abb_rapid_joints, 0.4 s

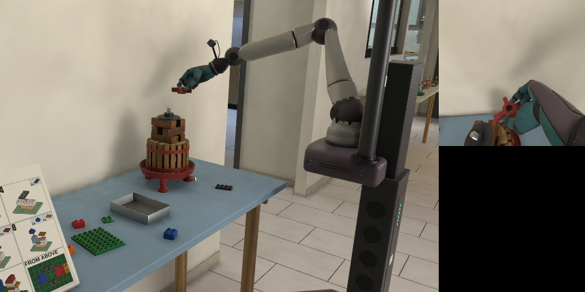R joints 39 40 61 91 -31 14 56, 680 138 356, 19 71 -67, 96 -27 -1, 17, tips 15 25 124, 15 68 125, 6 45 63, -10 43 56, -22 42 51. Torso joints 675. Base. Camera -402 1540 620, 52 -81 -27, -83 -55 5
MoveAbsJ [39.4,39.6,60.6,90.8,-30.5,14.0,55.6], vmax, fine, tool0;
g_MoveTo 16.6;
Set_thumb [14.7,25.1,124.2];
Set_index [15.0,68.2,125.2];
Set_middle [6.2,45.2,62.6];
Set_ring [-10.1,42.5,56.0];
Set_little [-21.9,41.9,51.3];
Set_torso [675.3];
Set_base [0.0,0.0,0.0];

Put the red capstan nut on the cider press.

MoveAbsJ [32.6,46.8,67.0,86.6,-32.6,19.4,48.7], vmax, fine, tool0;
g_MoveTo 1.7;
Set_thumb [16.1,40.0,120.3];
Set_index [17.1,53.2,121.3];
Set_middle [6.2,45.2,62.5];
Set_ring [-10.3,42.8,55.6];
Set_little [-21.4,41.4,51.7];
Set_base [0.1,0.1,0.0];
